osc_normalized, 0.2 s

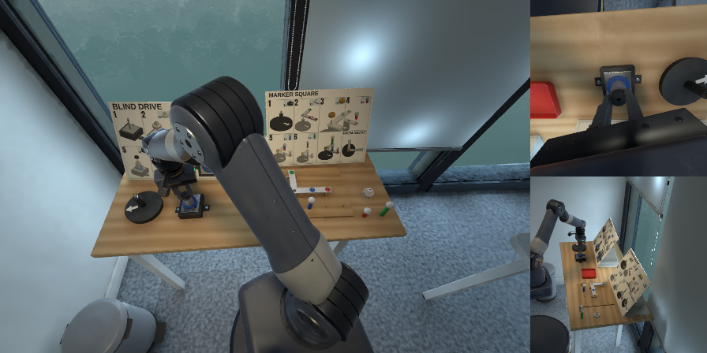R 473 296 103, 0 1 -100, -6 100 1, 25. Head -14 52. Camera 14 136 719, 60 -15 -79, -24 -97 0

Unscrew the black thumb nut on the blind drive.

[0.000, 0.000, 0.000, -0.007, -0.002, 0.668, 0.62, 0.000, 0.000]
